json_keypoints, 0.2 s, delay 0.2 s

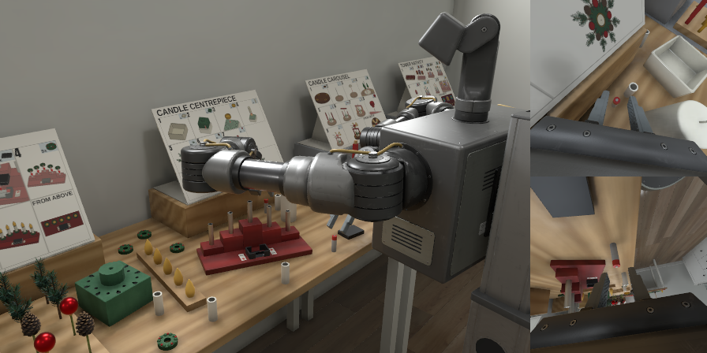R 364 36 854, -12 70 -71, -99 -17 0, 34. L 674 55 859, 40 -58 -71, -82 -57 1, 34. Base. Camera -416 854 1432, 75 -55 -36, -60 -80 -2
{"right": {"points": [378.1, -47.4, 939.0, 390.6, 40.7, 854.1, 337.1, 31.7, 854.2]}, "left": {"points": [625.5, 124.7, 944.6, 651.6, 39.9, 859.5, 695.5, 70.5, 859.2]}, "base": [0.0, 0.0, 0.000]}

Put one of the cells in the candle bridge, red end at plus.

{"right": {"points": [377.2, -46.7, 939.8, 389.7, 41.2, 854.7, 336.3, 32.3, 854.8]}, "left": {"points": [625.9, 125.0, 941.2, 651.6, 40.1, 856.1, 695.8, 70.4, 856.2]}, "base": [0.1, 0.0, 0.000]}
